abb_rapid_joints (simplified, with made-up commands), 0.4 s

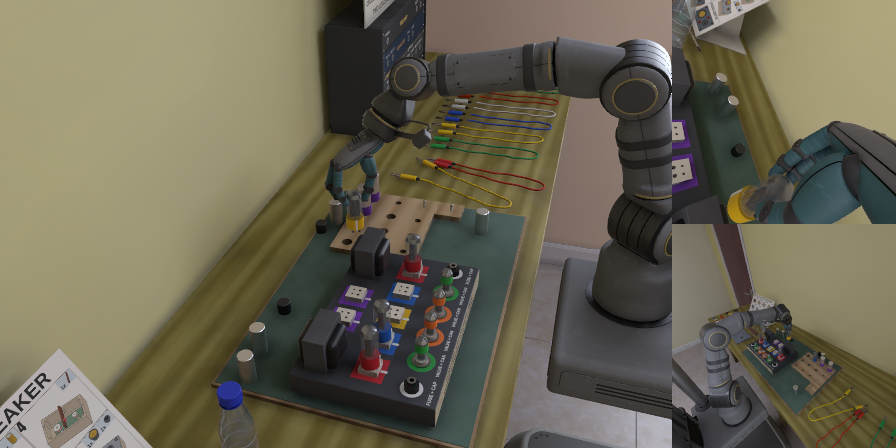R joints -50 12 -50 93 35 49 -44, 524 111 208, 0 0 -100, 85 53 0, 21, tips 13 21 104, 18 54 106, 3 54 105. Torso joints 460. Base. Camera 194 988 781, 32 -77 -55, -94 -35 -5
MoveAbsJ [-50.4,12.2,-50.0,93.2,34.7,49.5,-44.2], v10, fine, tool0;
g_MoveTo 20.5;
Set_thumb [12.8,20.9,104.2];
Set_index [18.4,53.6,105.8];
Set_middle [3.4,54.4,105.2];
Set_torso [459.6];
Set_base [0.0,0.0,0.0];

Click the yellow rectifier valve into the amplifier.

MoveAbsJ [-47.9,11.1,-43.3,94.5,41.3,56.7,-63.3], v150, fine, tool0;
g_MoveTo 5.5;
Set_thumb [14.4,31.6,101.4];
Set_index [17.6,45.6,103.5];
Set_middle [3.6,51.4,104.3];
Set_base [-0.1,0.0,0.0];
